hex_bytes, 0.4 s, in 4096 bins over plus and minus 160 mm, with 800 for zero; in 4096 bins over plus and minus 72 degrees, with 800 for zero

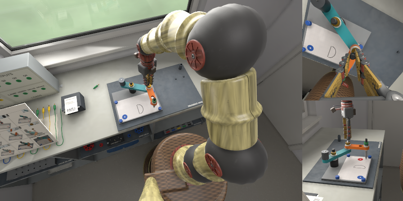R -18 697 463, 0 100 -1, 69 1 72, 16. Camera 875, 0 90 44, 100 0 0

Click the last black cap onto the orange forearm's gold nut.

81584C81A800800800EE7
